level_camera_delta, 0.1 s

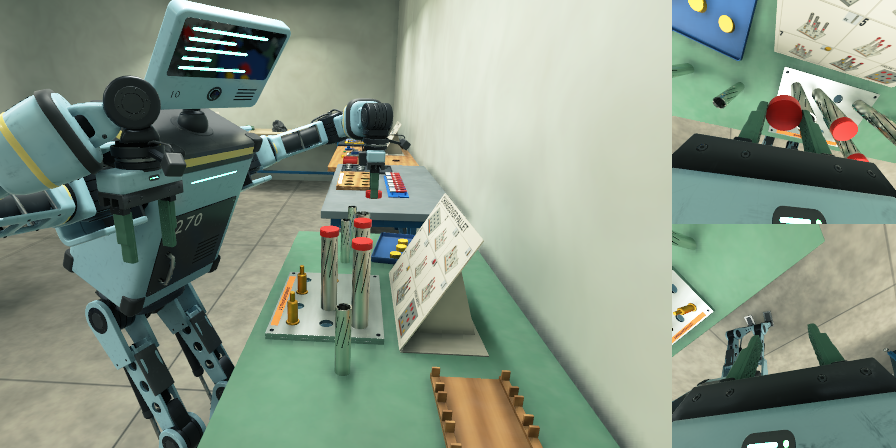R -276 226 609, 1 100 1, -40 1 -92, 65. L 110 269 1187, 0 100 1, -3 1 -100, 45. Base. Camera 542, 0 29 96, 100 -2 0

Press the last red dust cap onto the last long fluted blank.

R500500500500500500500 L490478466500500500490 B500500500
